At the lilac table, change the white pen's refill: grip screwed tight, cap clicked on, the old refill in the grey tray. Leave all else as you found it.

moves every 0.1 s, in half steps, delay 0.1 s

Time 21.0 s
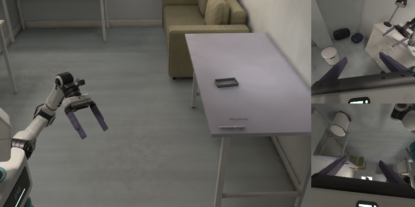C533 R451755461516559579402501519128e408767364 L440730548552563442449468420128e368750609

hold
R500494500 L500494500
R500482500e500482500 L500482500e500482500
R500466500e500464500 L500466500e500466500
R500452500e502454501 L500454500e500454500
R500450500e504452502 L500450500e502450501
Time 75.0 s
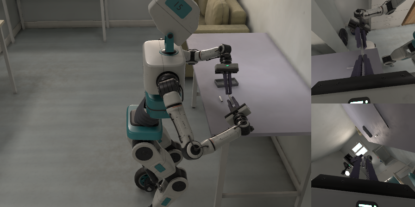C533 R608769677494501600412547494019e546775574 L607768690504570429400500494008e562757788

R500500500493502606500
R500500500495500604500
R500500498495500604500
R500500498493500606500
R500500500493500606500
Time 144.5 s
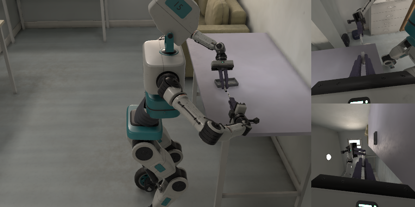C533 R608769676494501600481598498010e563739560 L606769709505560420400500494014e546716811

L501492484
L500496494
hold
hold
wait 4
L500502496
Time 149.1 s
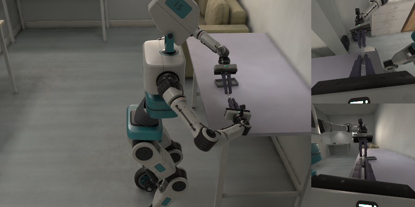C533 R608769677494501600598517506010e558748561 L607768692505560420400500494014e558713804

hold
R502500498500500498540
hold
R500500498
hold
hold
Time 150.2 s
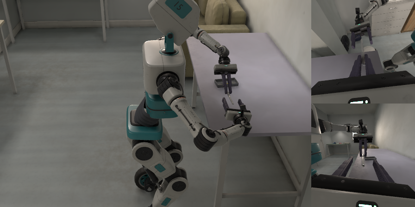C533 R608768673494501600599516506080e556747560 L607768693505560420400500494014e557713804

R504494442 L499500514
R503492432 L498502526
R503492432 L497512538
R504494438 L499530544
R503496450 L503554542502502500500
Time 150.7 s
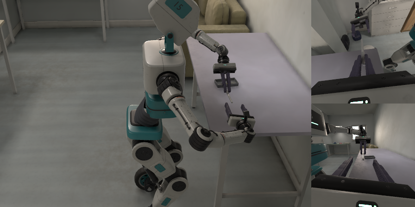C533 R609767656494501600599516505080e550742554 L607771700505560420400500494014e552716808

R502496468 L505576538
R501498482 L507590539504500500500e498528502
L509596539
L510596535502498500500
L506590530502498500500
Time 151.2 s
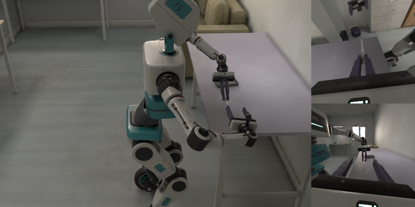C533 R609766651494501600599516506080e549741553 L609795711505561421400500494014e551726808

L505572522
L503550512
L502534506
L502520502
L500508500500500500517
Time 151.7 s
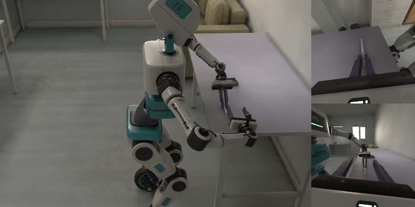C533 R609766651494501600599516506080e549741553 L609808714505562422400500494014e552733807

L500502500
hold
hold
hold
hold
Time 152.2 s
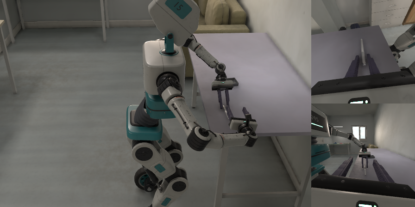C533 R609766651494501600599516506080e549741553 L610808714505562422400500494031e552733807

hold
hold
L500492500
L500482500500500500540
L500464506500500500540
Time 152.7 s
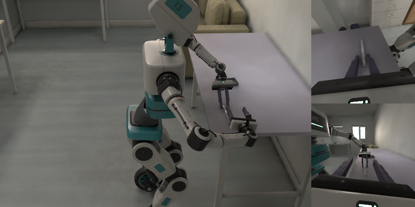C533 R609766651494501600599516506080e549741553 L609807714505562422400500494031e552732807

L499446512500500500540e489466511
L498430524500500500540
L498420534500500500533
L497418540
L497424538
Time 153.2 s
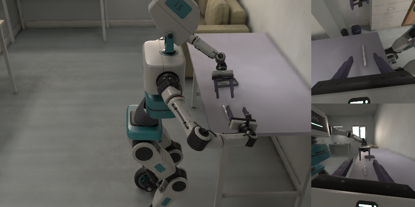C533 R609766651494501600599516506080e549741553 L609788721506562422400501493080e545723812

L498444528
L499466516
L499486508
L500496502
hold
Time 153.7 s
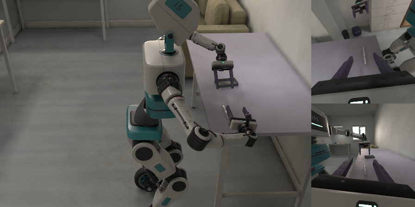C533 R609766651494501600599516506080e549741553 L609779726505562422400500493080e541720814

hold
hold
hold
hold
hold
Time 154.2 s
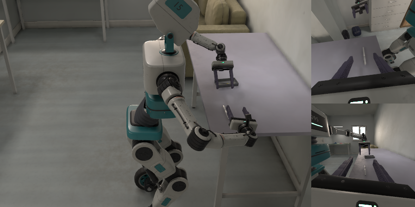C533 R609766651494501600599516506080e549741553 L609779726505562422400500494080e541720814

hold
hold
hold
hold
hold
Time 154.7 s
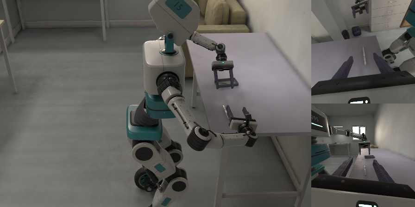C533 R609766651494501600599516506080e549741553 L609779726505562422400500494080e541720814

done
